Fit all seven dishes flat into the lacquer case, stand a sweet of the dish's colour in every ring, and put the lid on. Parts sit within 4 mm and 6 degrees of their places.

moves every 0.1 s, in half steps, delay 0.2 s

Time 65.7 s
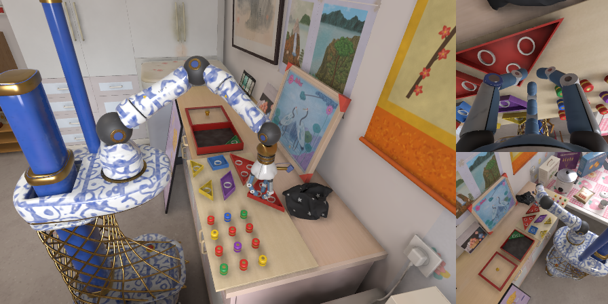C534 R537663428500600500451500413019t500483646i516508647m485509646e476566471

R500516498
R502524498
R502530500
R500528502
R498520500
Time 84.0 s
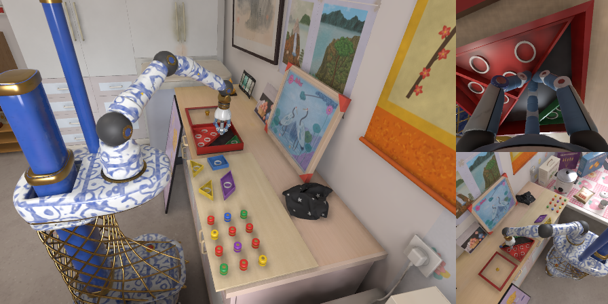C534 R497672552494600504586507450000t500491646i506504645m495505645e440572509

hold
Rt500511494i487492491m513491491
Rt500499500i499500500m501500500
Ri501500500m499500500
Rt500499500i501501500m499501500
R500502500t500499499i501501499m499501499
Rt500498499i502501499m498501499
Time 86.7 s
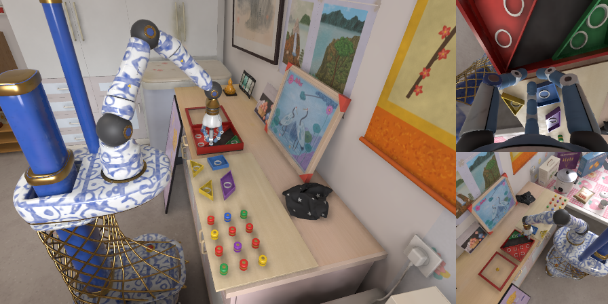C534 R485660503498600502586503450018t500482646i515508646m485508646e430540486

R473508381496500499500
R475508395496500499500
R481508422496500499500
R488508451
R496506474
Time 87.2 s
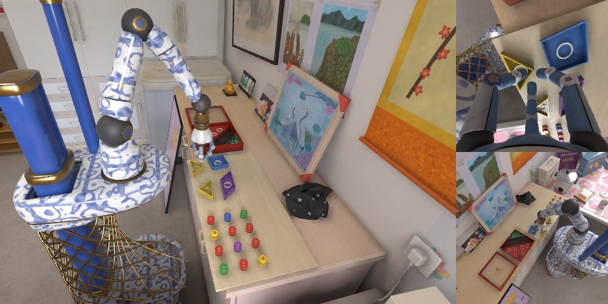C534 R478662475500600501586500450018t500482646i515508646m485508646e430532472

hold
hold
hold
hold
hold
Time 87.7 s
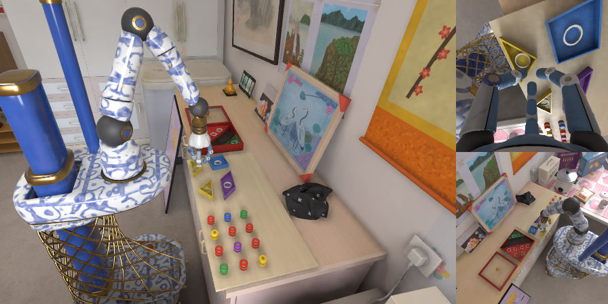C534 R477662472500600500586500450018t500482646i515508646m485508646e431532471

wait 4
R500502500
R500504502500498500500
R500510502
R500518502500498500500
R502524502
R502526502
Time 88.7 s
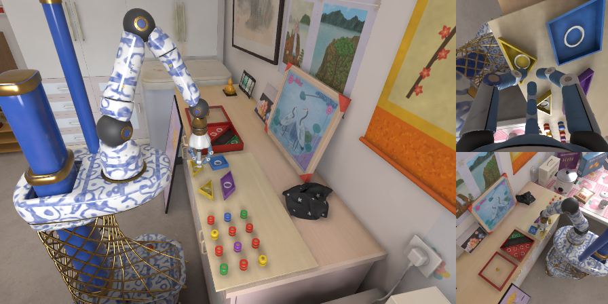C534 R477665472500600500587500451018t500482646i515508646m485508646e433533472

R500522500
R500518498
R500512498
R500506500
hold
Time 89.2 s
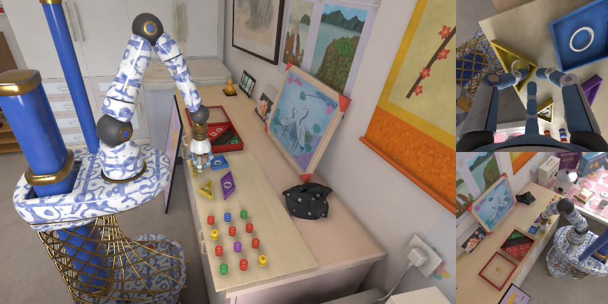C534 R477670472500600500587500451018t500482646i515508646m485508646e438536475

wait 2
Rt500504500i496498500m504498500
hold
Rt500505500i496498500
Rt500505500i496498500m504498500
Rt500504500i496498500m504498500
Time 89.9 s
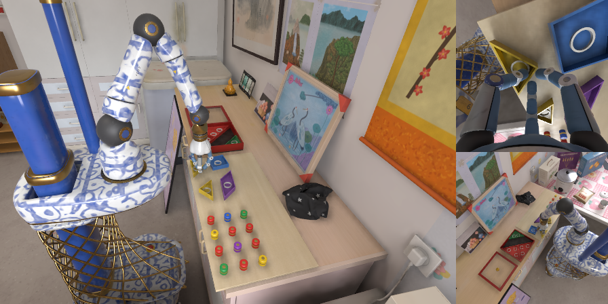C534 R477671472500600500587500451012t500486646i512507646m488507646e438536475

Rt500505500i496498500m504498500
Rt500499500i498498500m504497500
Ri500500499m505497500
Ri501500499m505496499
Rt500507498i494496497m505497497
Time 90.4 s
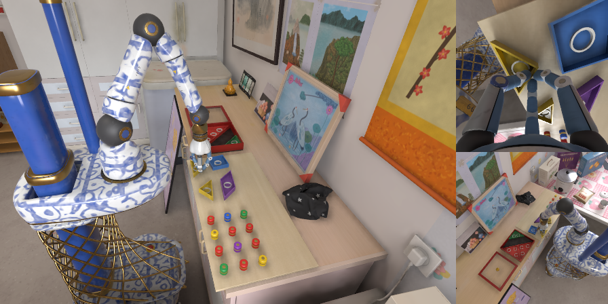C534 R477671472500600500587500451005t500489647i509505647m492505647e438536475

Rt500511495i489493494m508494493
Rt500514494i485491492m512492491
R500496500i487492492m512491491
R500486500t500510495i490493494m510493493
R500468500t500508496i493494495m508494494
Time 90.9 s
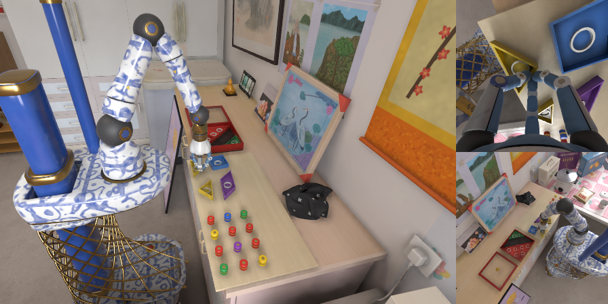C534 R477671472500600500587500451001t500490647i506504646m494504646e438536474

R500442502500498498500i492494495
R499436508500492500500t500509496i491494495m509494494
R501448516498486500500t500510495i490493494m510493493
R507468531498472500500t500511494i488492492m512492492
R510486551498454502500t500512494
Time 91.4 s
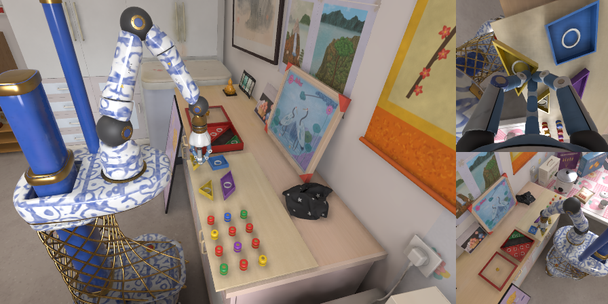C534 R477659473500600500589500454001t500490647i506504646m494504646e427530468

R510498563496444503500e505514532
R513500569498436502500e508516535
R512500573498432502500
R512500573499432504500
R512502575501432504500
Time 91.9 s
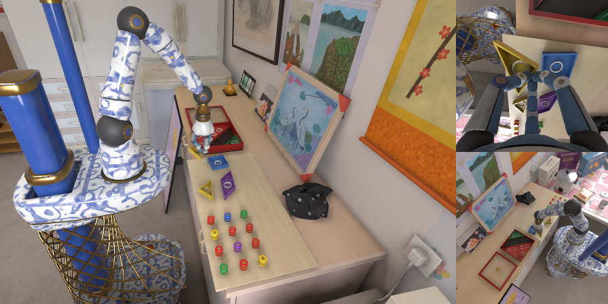C534 R480656488499600497600501500000t500491647i506504646m494504646e428533475

R514502573501432504500
R514502573501432504500
R512504573501434504500
R513508569502438502500
R510510561502442502500
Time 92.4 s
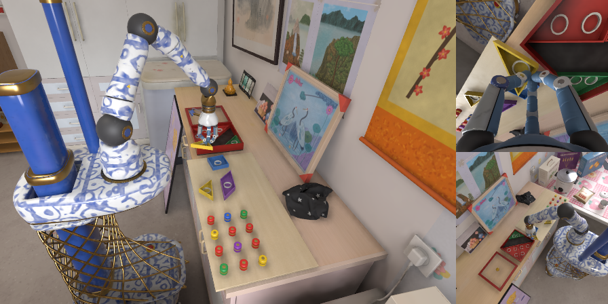C534 R483656508498600495580505560000t500491647i506504646m494504646e433539483

R507510545500456502500
R505508530500474502500
R503506516502486502500
R501504504
hold
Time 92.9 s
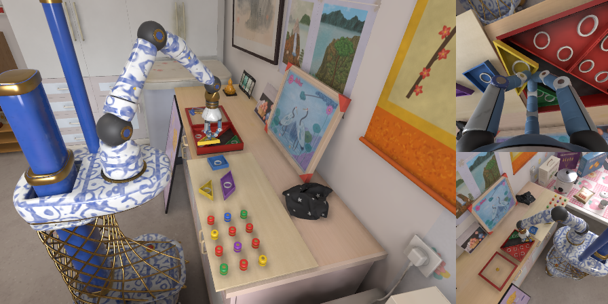C534 R486659521497600494550506587000t500491647i506504646m494504646e437544487

hold
hold
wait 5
R502500500498500502500
R502500500495500505500
R502504502495498505500
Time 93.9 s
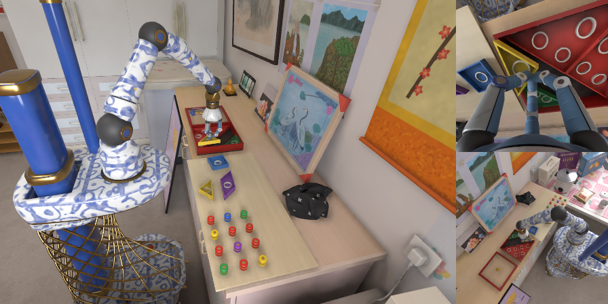C534 R486659521497600495549506587000t500491647i506504646m494504646e438544487

R502512502497498505500
R502520498
R502526498e505516515
R499530496
R499532496
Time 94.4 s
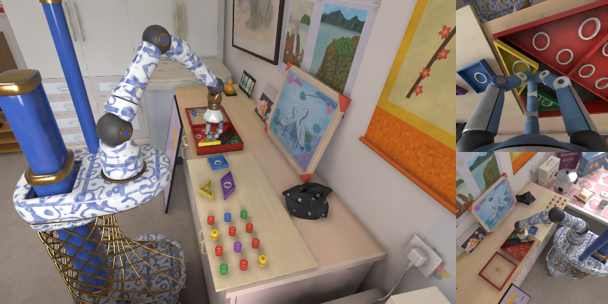C534 R486663521494599492548510587000t500491647i506504646m494504646e440548490

R500530498
R498526498
R498516500
R498508500
R500504500
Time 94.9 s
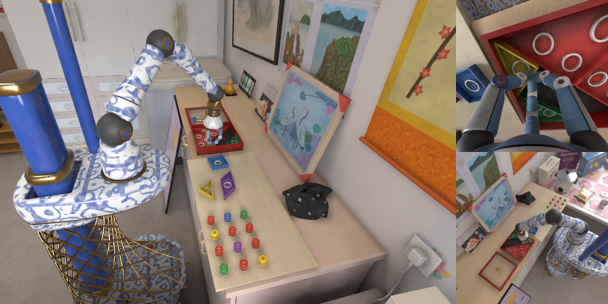C534 R486670520494599492548510587000t500491647i506505646m494504646e442551493

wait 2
Rt500509495i491494494m509494494
Rt500503498i497498498m503498498
Rt500499500i501500500m499500500
Rt500499500i501501500m499501500
R500500500498500500500t500498500i502501500m498501500
Rt500498500i502501500m498501500
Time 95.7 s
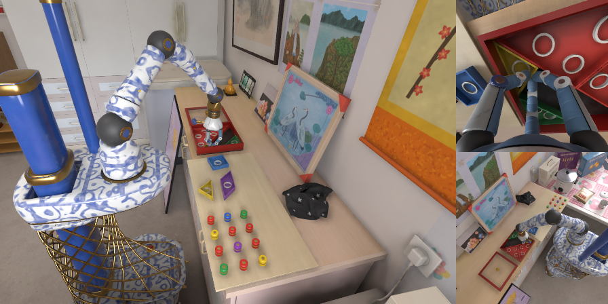C534 R486671520494599492548510587003t500489647i507506646m493505647e442551493

Rt500495500i505502500m495503500
Rt500494500i507503501m493503500
Rt500496499
hold
R498498500i504501501
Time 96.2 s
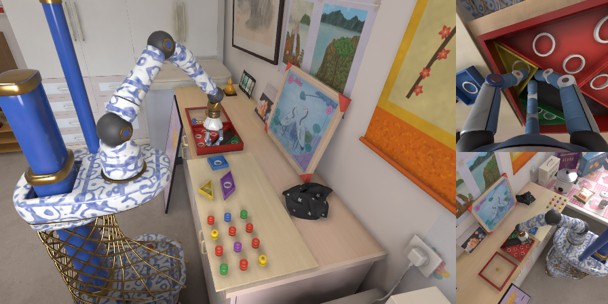C534 R486671520493599491548511587016t500483647i512508646m487508646e442552493

R498488500
R500476500
R500458498
R503446495502504500500i500500499
R511458482502514498500
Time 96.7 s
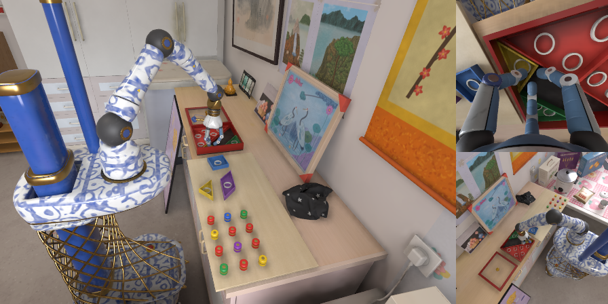C534 R486666520494599491548511587019t500482646i516509647m485509646e440549491

R524480462501524496500i499500500
R544496432503542493500
R558504408505560491500
R563506401505566491500
R558508408505560491500
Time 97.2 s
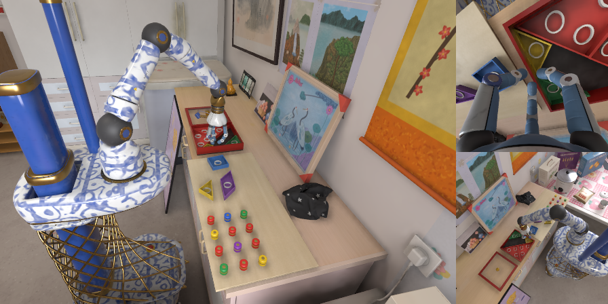C534 R494661507496600496573505568019t500482646i515509647m485509646e442544484

R542508433503544493500e518502487
R524506460502526498500e512504496
R511504482
R505502493500504498500
hold
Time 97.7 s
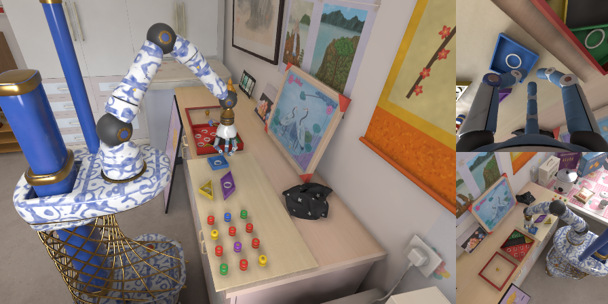C534 R504663491500600499592501539019t500482646i515509647m485509646e447544480

hold
hold
R500500500
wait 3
R500502498500498500500
R500506498
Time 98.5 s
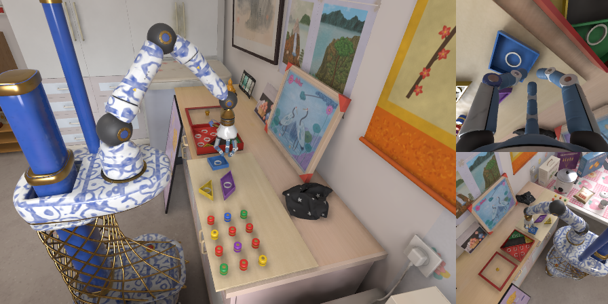C534 R504663491500600499592500539019t500482646i515509647m485509646e446544480

R500516498502498500500
R500526498
R500530498500498500500
R498528498
R500518500
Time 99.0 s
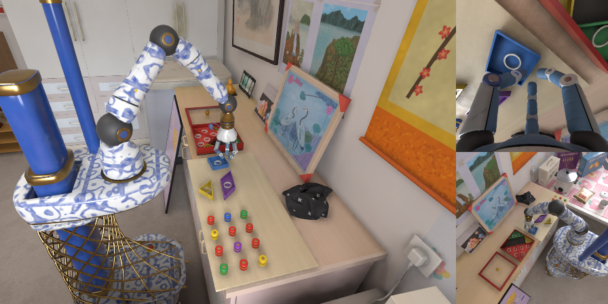C534 R504668491500600500591500540019t500482646i515509647m485509646e449546481

R500510500
hold
hold
hold
Rt500504501i495497500m504497500
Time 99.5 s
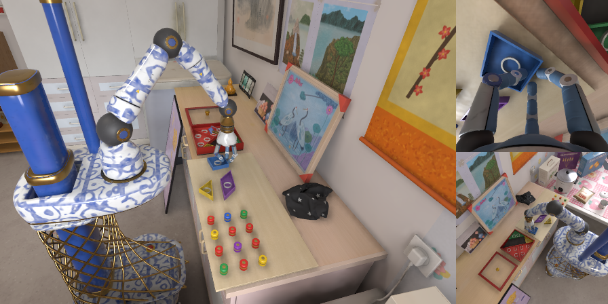C534 R504671491500600500591500541019t500482646i515509647m485509646e451547482

hold
Rt500504500i495497500
Rt500506500i495497500m504497500
Ri495497500m504498500
Rt500505500i495497500m504498500
Rt500502499i498498499m501499499
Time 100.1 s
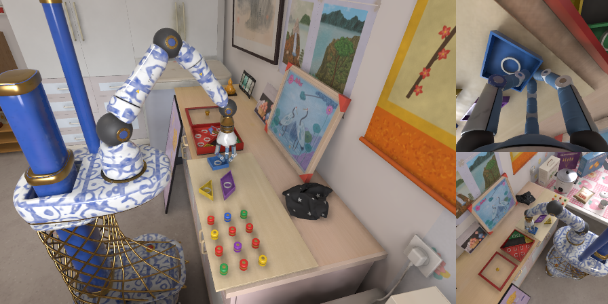C534 R504671491500600500591500541006t500489647i509505647m490506647e451547481

Rt500510494i489492492m510493493
Rt500518489i479487483m520488485
Rt500523485i474484477m525485479
R500494500i476484479m523485481
R500486500m522486482
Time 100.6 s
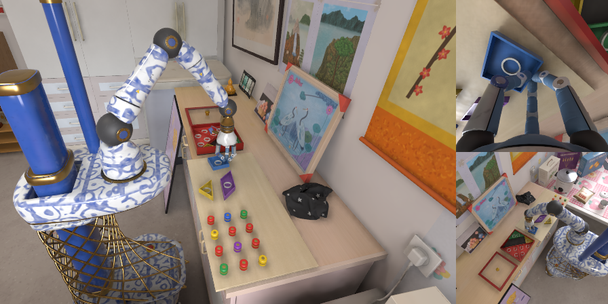C534 R504671491500600500591500541000t500491646i505504646m494504645e451547481

R498468500t500521487i477484480m523486481
R498444500
R498438511500496502500
R497450529500488502500
R493470558500478502500
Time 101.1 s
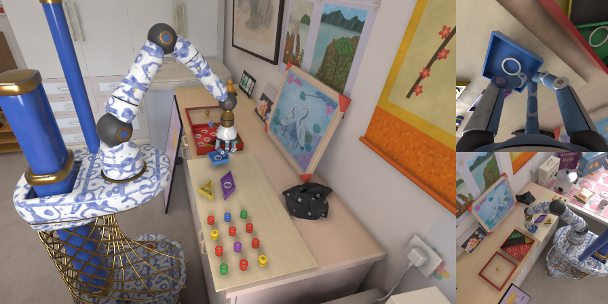C534 R504661492500600500591500542000t500491646i505504645m494504645e446542479

R490488587498464502500
R485500612498454500500e493528546
R484506626498448500500e494536554
R482508626498448502500i478483480e502540550
R485510612500454502500e507540543
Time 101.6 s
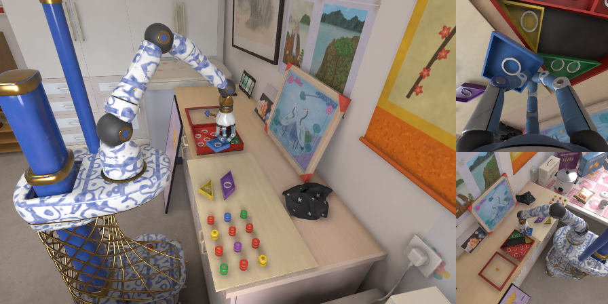C534 R501657516499600498571502570000t500491646i505504645m494504645e443546487

R487510585500464502500i476485480
R492508554502478502500
R496506527502490500500i476485479
R499502508
hold
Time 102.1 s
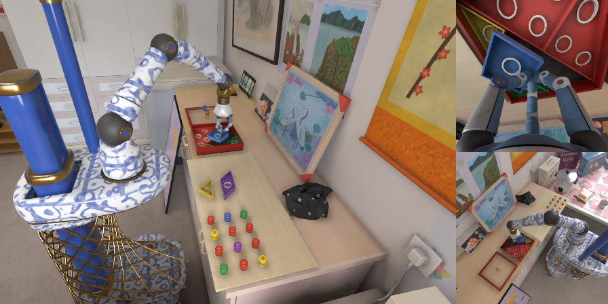C534 R498660536498600497549503587000t500491646i505504645m494504645e444554495

hold
hold
hold
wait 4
R502500500498498500500
R502502500
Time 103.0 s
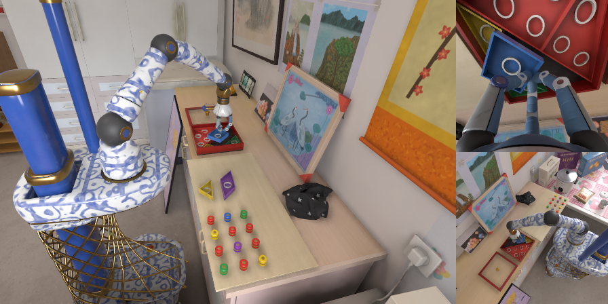C534 R498660536499600497549503587000t500491646i505504645m494504645e444554495

R502508500498498502500
R500514500498498502500
R500522500498498500500
R500528498
R500530498
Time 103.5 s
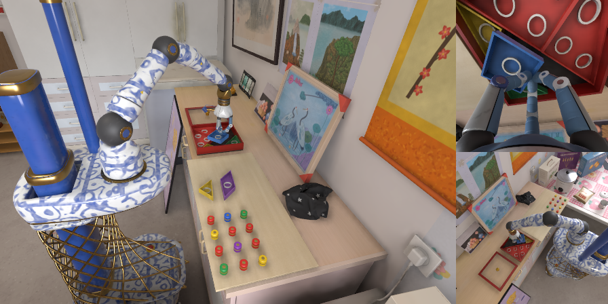C534 R499663536498600496548505588000t500491646i505504645m494504645e445557496

R502530498
R500528498
R497524496
R497516496
R498508498
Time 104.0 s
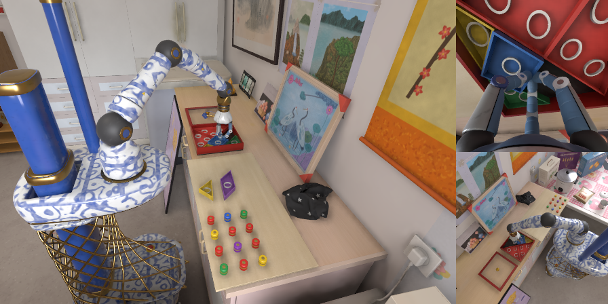C534 R498671535498600496547505588000t500491646i505504645m494504645e447560498

hold
R500500500
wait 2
Rt500511494i487491491m512492492
Rt500499500i499500500m501500500
Ri501500500m499500500
Rt500499500i501501500m499501500
Rt500499499i501501499m498501499
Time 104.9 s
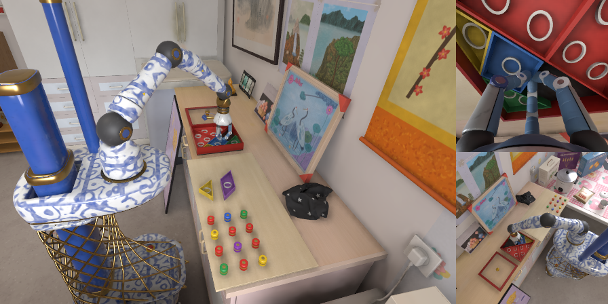C534 R498672535498600496547505588003t500489646i506506646m493506645e447560498

Rt500498499i502501499
Rt500494500i507503500m495502501
Rt500494501i509503501m495502502
Rt500496501i507502501m495502502
hold
R500494500m498501500
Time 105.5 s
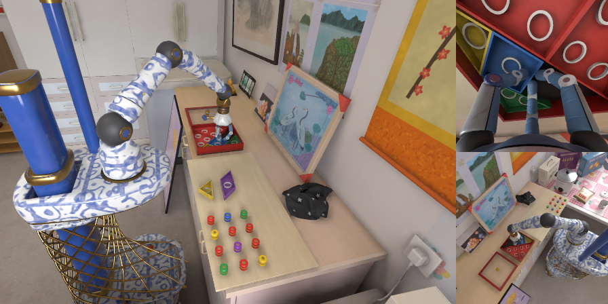C534 R498672535498600496547505588016t500483647i514509646m487508646e447561498

R500486500
R500470500
R500450498
R498448490500504500500
R501462480500512500500
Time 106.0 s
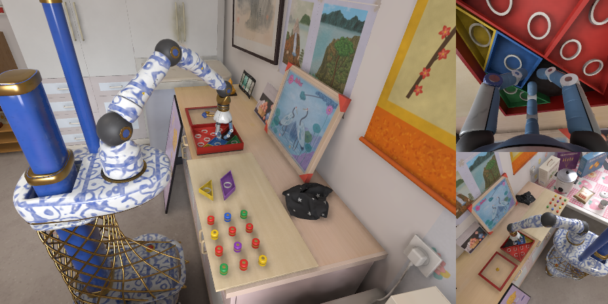C534 R498665535498600496547505588019t500483647i515509646m485509646e446557496

R501478457500528498500
R502492425500544498500e484470478
R502498398500558498500
R502498384500570498500
R503498378500574498500
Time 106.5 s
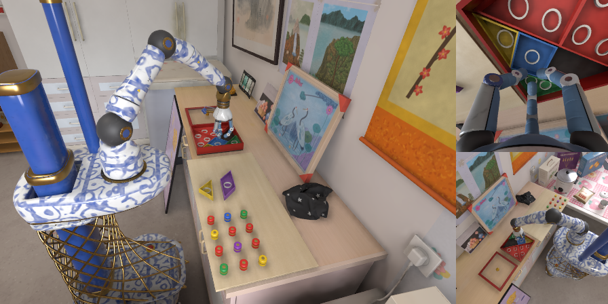C534 R498660520499600497572503569019t500483647i515509646m485509646e442549490

R502500374500576498500
R504500374498576498500
R502498376498574498500
R502498376500572498500e503484471
R502500376500574498500
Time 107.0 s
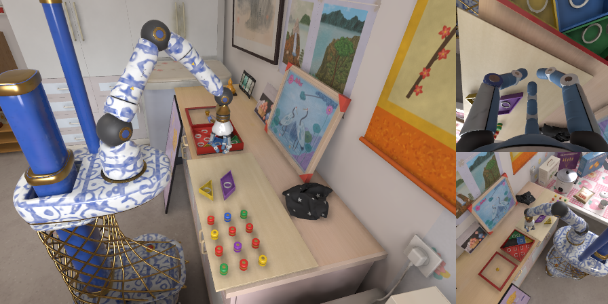C534 R499660487499600498600501506019t500483647i515509646m485509646e442540479

R502504374500576498500
R502506374500574498500
R502506384500568500500
R502508400500560500500
R502510425500546500500
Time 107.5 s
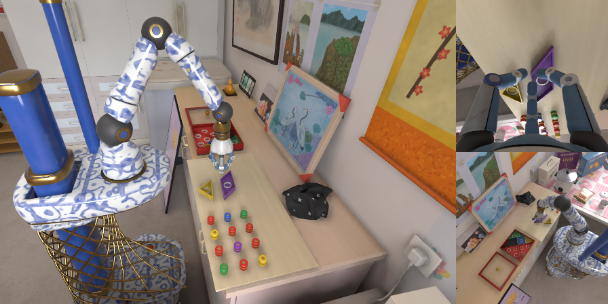C534 R499661454500600500581500442019t500483647i515509646m485509646e447538470

R502508451498528500500
R500504476498514498500
R501502492
hold
hold
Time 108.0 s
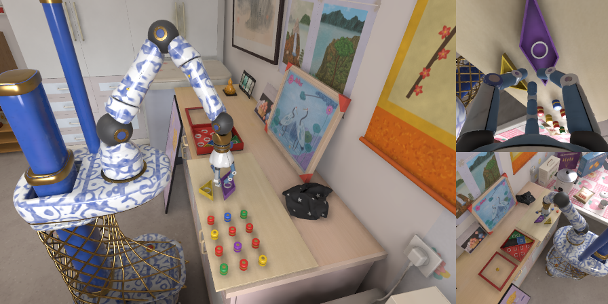C534 R500663442501600500564499423019t500483647i515509646m485509646e451539467

hold
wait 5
R500502502500500502500
R501508504
R501518504
R500524502
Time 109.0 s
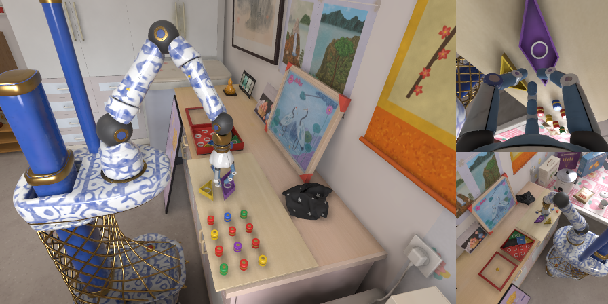C534 R500664442500600500565500424019t500483647i515509646m485509646e452540468

R500528500
R500528500500498500500
R500520500e515514506
R500510500
hold
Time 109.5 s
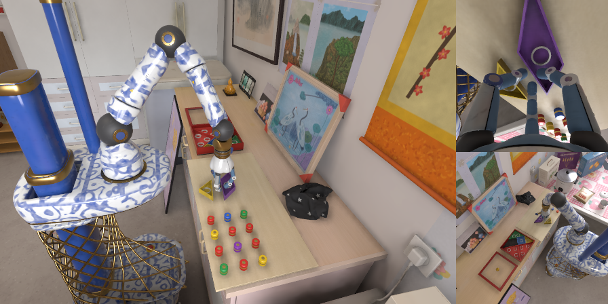C534 R500670443499600500565500424019t500483647i515509646m485509646e456544469

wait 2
Rt500503500i498499500m502499500
Rt500505500i496498500m503498500
Rt500505500m503498500
Rt500505500i496497500m504497500
Rt500505500i496497500m504498500
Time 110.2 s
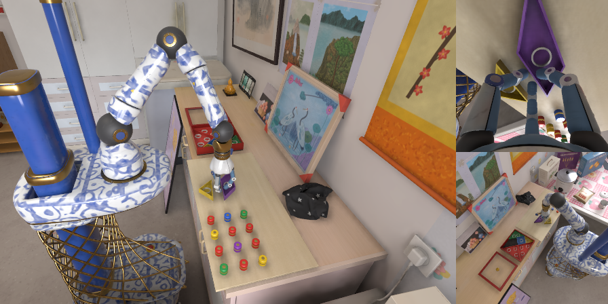C534 R500671443500600500565500424013t500486647i513508647m487508646e457544469

Rt500505500i496497500m504498500
Rt500506500i498499500m504498500
Rt500500499i500500499m504497500
Rt500499499i500500499m505497500
Rt500506497i494496497m505497497
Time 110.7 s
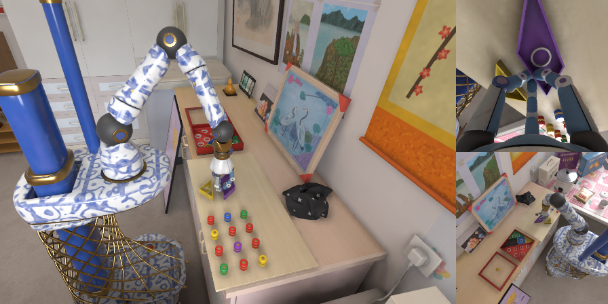C534 R500671443500600500565500424004t500492648i510506647m492505647e457544469

Rt500515493i483490490m514492490
Rt500522488i474485482m523487481
Rt500523485i472484478m526485478
R500492500t500522486
R500478500m525485479
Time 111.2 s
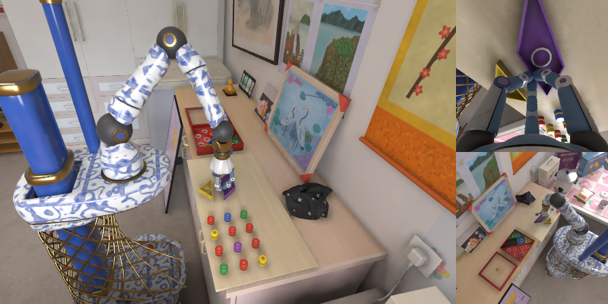C534 R500671443500600500565500424000t500495646i509505646m494504646e457544469

R500456502
R501438506
R501440518
R500456538
R501476571500498500500
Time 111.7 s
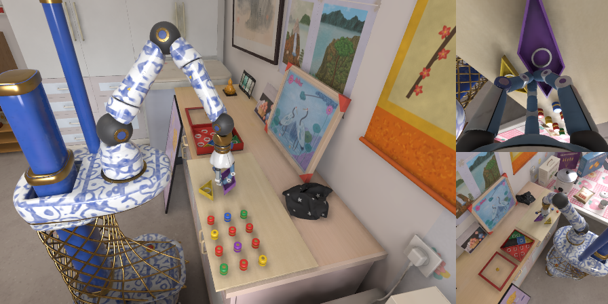C534 R500660444500600500565500424000t500495646i508506646m495504646e448538469

R502492599
R503500619502498500500
R502500629502496500500e472518555
R503500633
R501500635502498498500
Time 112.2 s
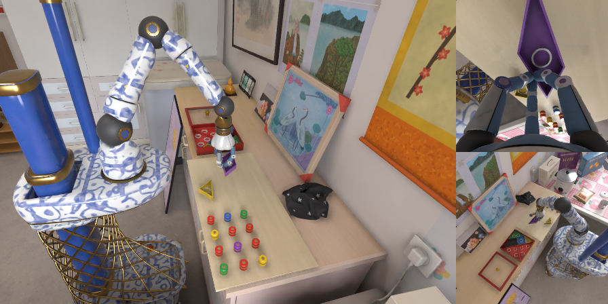C534 R501656467500600500566500425000t500495646i508506646m495504646e440539479

R503500635502498498500
R503498631502496498500
R501500635
R501502634502496498500e488544553
R503506631e492550552
